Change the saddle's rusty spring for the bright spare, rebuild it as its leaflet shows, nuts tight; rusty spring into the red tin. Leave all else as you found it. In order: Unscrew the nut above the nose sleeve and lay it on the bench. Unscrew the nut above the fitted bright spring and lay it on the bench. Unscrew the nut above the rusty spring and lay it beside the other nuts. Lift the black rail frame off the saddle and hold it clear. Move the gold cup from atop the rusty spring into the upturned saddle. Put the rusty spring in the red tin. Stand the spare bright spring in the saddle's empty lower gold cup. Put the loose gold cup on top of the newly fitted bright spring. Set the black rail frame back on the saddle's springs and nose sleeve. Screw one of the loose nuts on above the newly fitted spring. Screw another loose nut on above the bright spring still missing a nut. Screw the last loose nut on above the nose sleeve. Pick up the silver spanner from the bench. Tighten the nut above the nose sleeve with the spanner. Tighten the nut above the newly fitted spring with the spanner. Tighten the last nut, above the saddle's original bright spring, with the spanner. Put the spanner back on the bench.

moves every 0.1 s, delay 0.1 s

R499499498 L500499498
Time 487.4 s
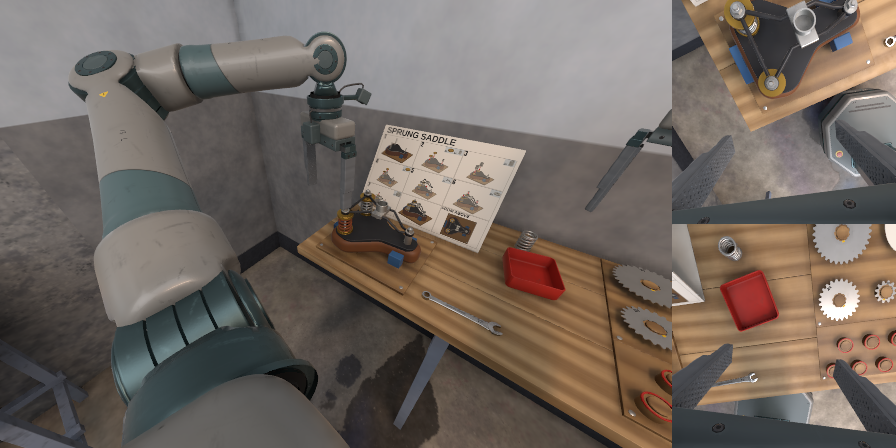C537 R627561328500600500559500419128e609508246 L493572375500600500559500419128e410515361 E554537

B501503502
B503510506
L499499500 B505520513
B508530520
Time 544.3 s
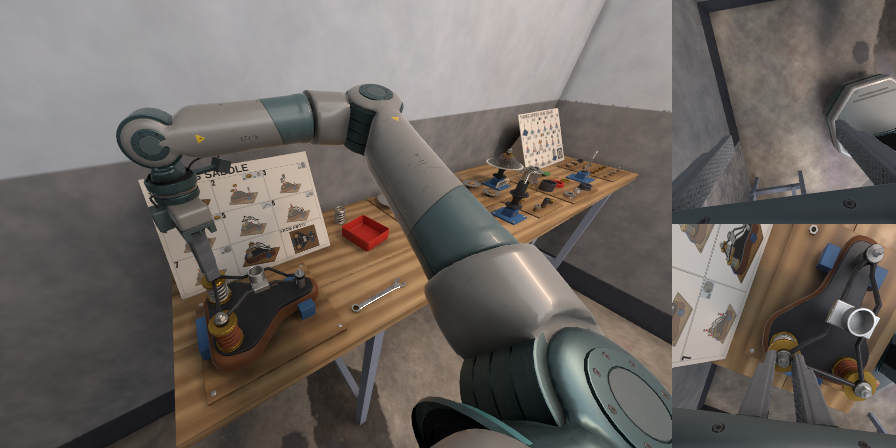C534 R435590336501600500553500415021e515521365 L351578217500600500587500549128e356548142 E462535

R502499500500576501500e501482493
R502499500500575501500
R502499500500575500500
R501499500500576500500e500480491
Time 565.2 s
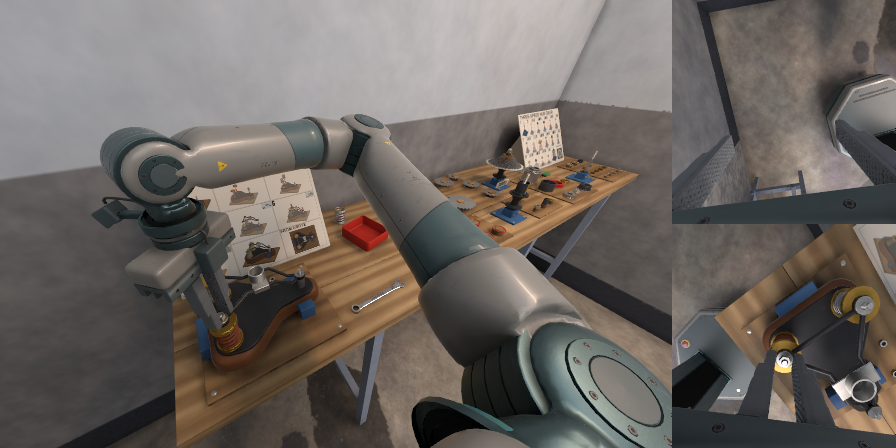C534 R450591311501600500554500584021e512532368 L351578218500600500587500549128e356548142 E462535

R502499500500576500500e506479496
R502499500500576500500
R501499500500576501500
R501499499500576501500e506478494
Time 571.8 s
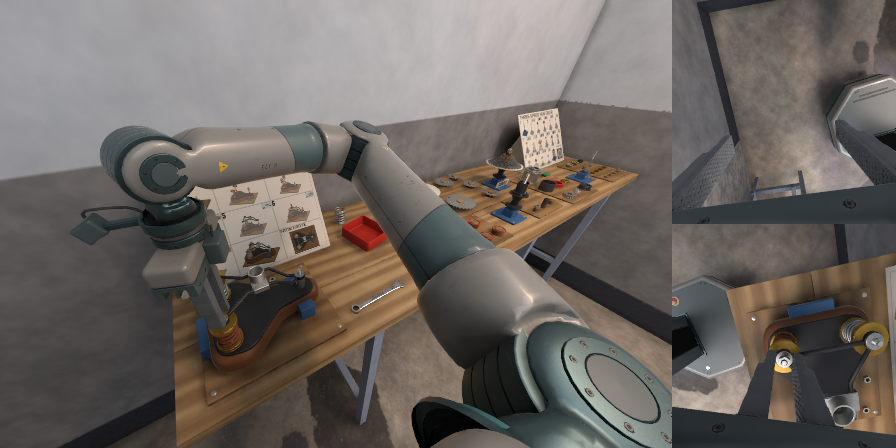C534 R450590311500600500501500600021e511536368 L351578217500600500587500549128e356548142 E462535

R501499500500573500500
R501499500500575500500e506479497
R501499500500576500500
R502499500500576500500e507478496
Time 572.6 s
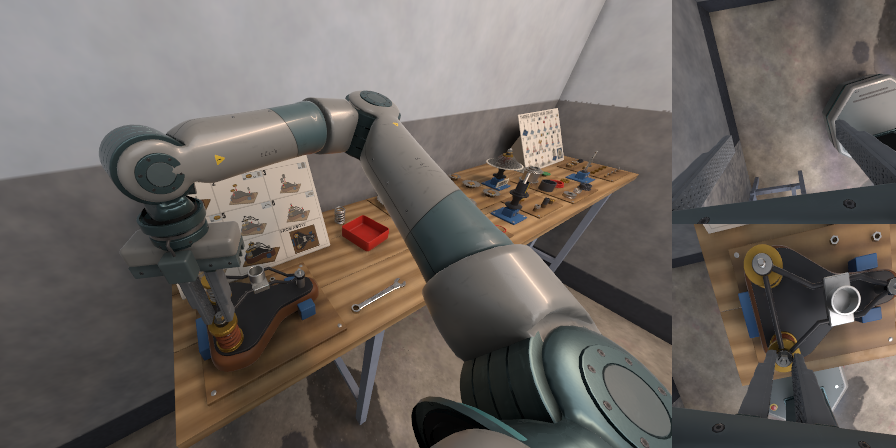C534 R450590312500600500599500484021e514522366 L351577218500600500587500549128e356548142 E462535

R501499499500576501500e506476493
R501499499500575501500
R502499500500575500500e505475491
R502499500500575500500
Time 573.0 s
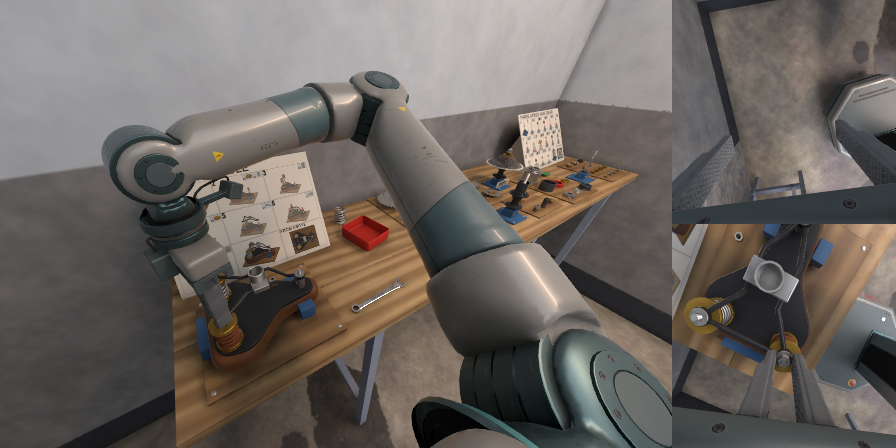C534 R449590311500600500560500420021e516514363 L351578217500600500587500549128e356548142 E462535

R501499500500576500500
R501499500500576501500e503475488
R501499500500576501500
R502499500500576501500
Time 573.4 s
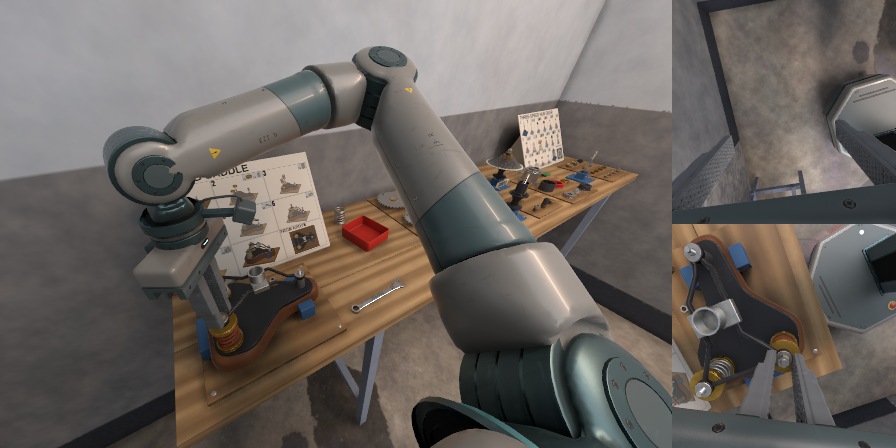C534 R449590311500600500467500405021e518506360 L351578218500600500587500549128e356548142 E462535

R502499500500576500500e502473484
R502499500500576500500
R501499500500576500500
R501499499500575500500e499470478
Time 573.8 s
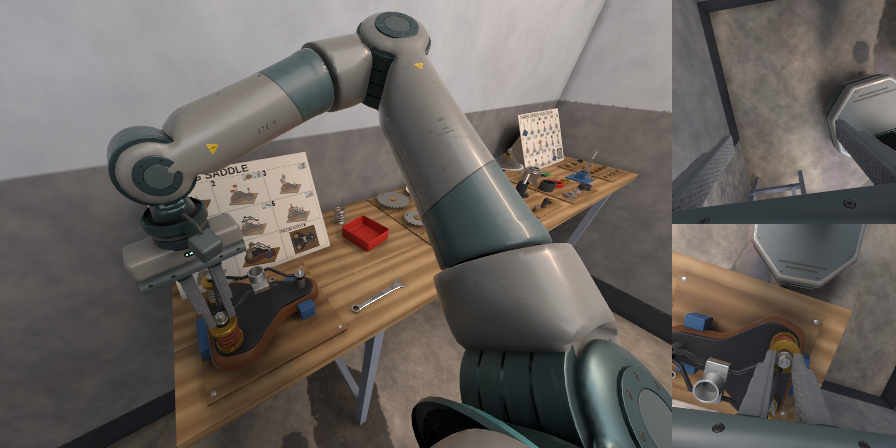C534 R450590312500600500407500465021e519497354 L351578218500600500587500549128e356548142 E462535

R501499500500573500500
R502499500500554500500
hold
R502499500500511500500
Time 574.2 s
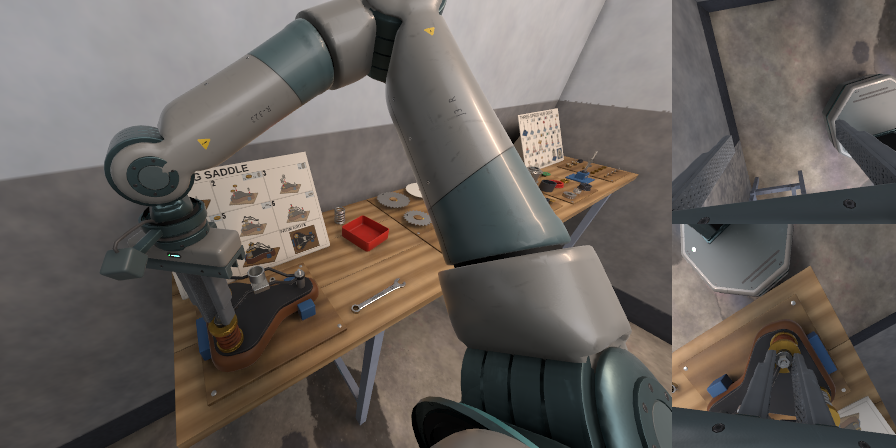C534 R450590312500600500405500531021e519489348 L351578218500600500587500549128e356548142 E462535

R501499500
hold
hold
R501499499500500500479
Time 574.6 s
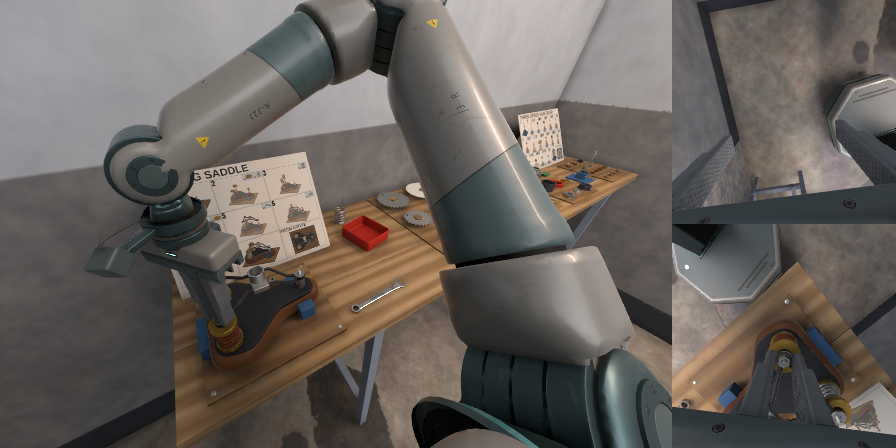C534 R450590312500600500406500533021e519488348 L351578218500600500587500549128e356548142 E462535

hold
hold
hold
R502499500500489500500
R502499500500466500500
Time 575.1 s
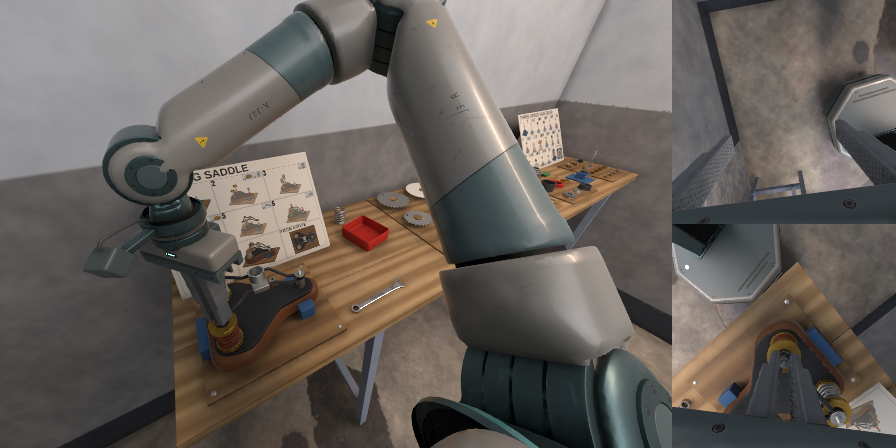C534 R449590311500600500406500533012e518489348 L351578218500600500587500549128e356548142 E462535

R501499500500444500500
R501499500500430500500e498529521
R501499500500426500500
R501499500500425500500
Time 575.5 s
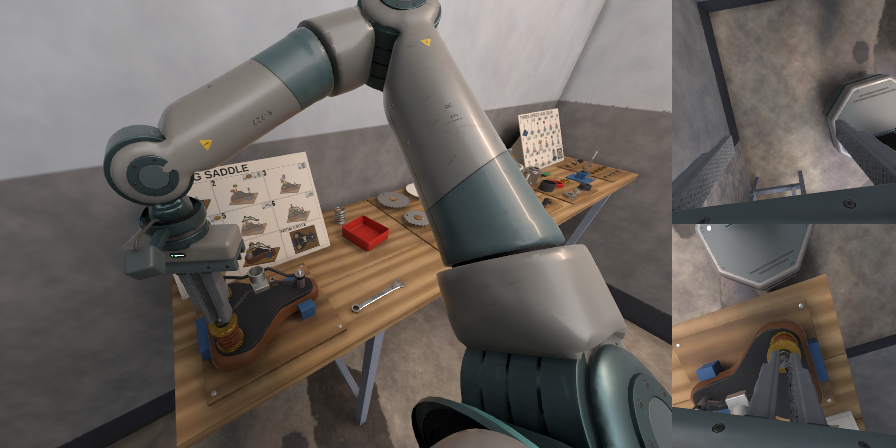C534 R450590311500600500404500472012e518497354 L351578218500600500587500549128e356548142 E462535

R501500500500424500500e497530518
R501500500499424500500
R501500499499424500500
R501499499499425500500e496528514
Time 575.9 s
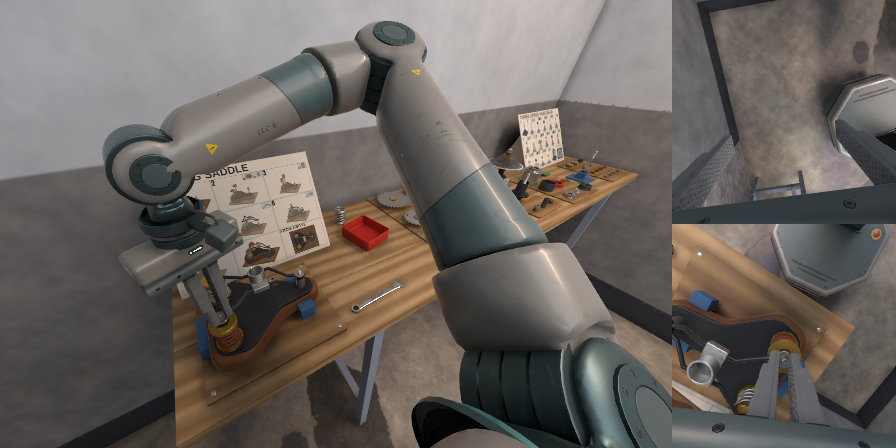C534 R450590312500600500469500405012e517506360 L351577218500600500587500549128e356548142 E462535

R501499499499424500500
R501499499499424500500e495525511
R501499499499424500500
R501499499499425500500
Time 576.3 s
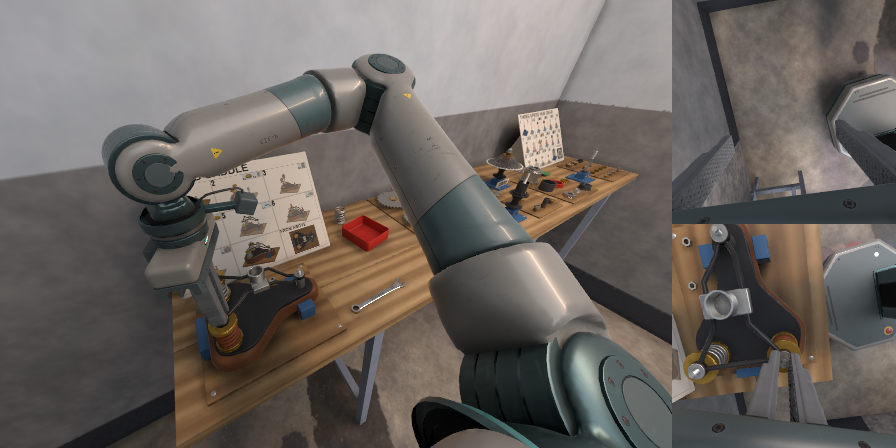C534 R450590311500600500544500410012e516515363 L351578217500600500587500549128e356548141 E462535

R501499499499425500500e495525508
R501499499500424500500
R501499499500424500500
R501499499500424500500e494523506
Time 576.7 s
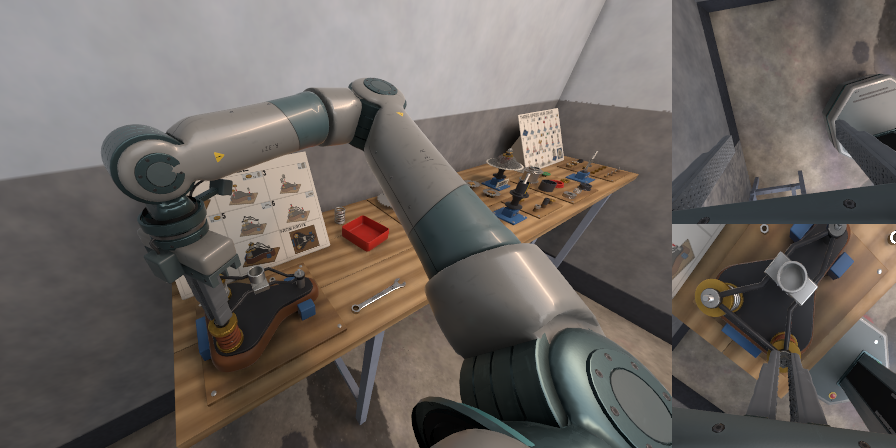C534 R450590312500600500599500486012e514523366 L351578217500600500587500549128e356548142 E462535

R501499499499424500500
R501499499499424500500e494520504
R501499499500424500500
R501499499500424500500
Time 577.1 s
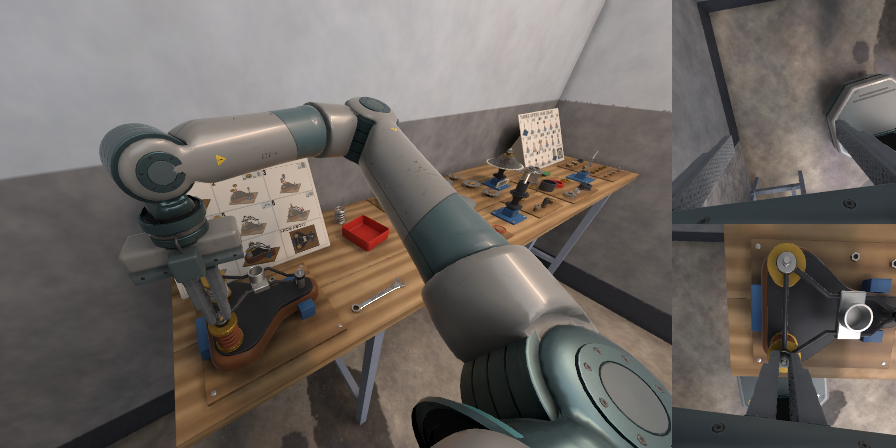C534 R449590312500600500581500558012e513529367 L351577217500600500587500549128e356548142 E462535

R501499499500425500500e493521503
R502499499500425500500
R502499499500435500500
R502499499500458500500
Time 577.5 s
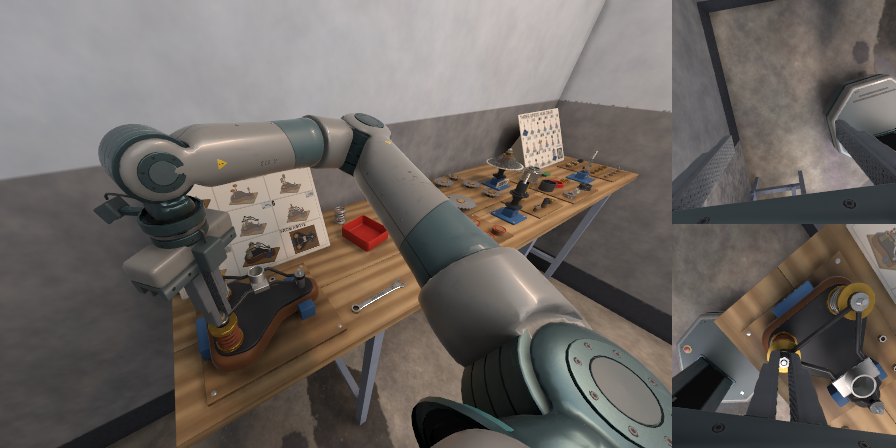C534 R449590311500600500508500600012e511536368 L351578217500600500587500549128e356548142 E462535

R502500499500480500500
hold
hold
hold
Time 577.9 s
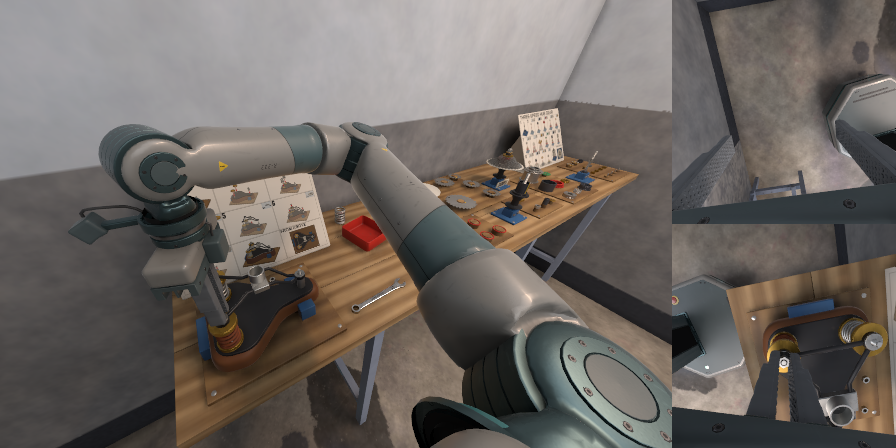C534 R449590311500600500481500598012e510538369 L351578217500600500587500549128e356548142 E462535

R502500499500500500510
R502500499500500500509
hold
R501499500
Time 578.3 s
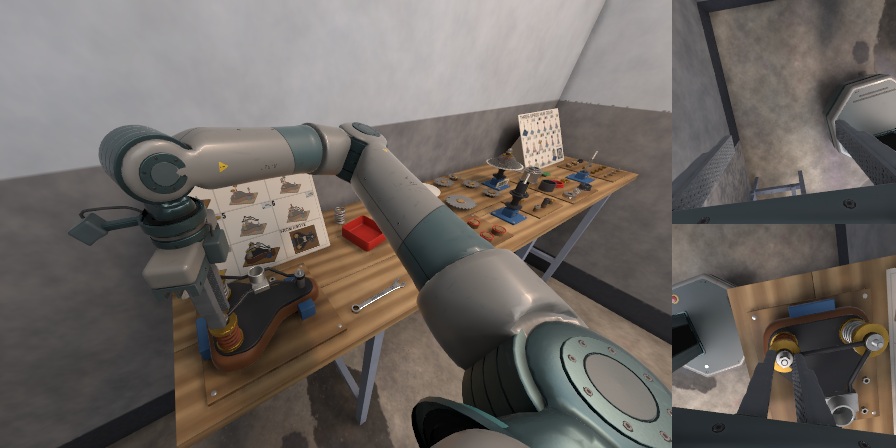C534 R450590311500600500481500598022e510538369 L351578217500600500587500549128e356548142 E462535

R501499500500503500500
R501499500500521500500
R501499500500544500500e504487499
R501499500500562500500
R502499500500570500500
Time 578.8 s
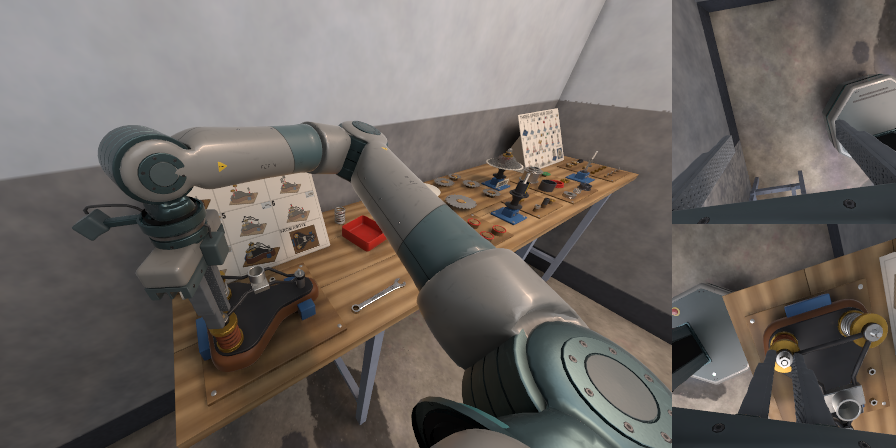C534 R449590311500600500510500600021e511535368 L351578217500600500587500549128e356548142 E462535

R501499500500572500500e507480498
R501499500500573501500
R501499500500573501500
R502499499500573501500e507481497
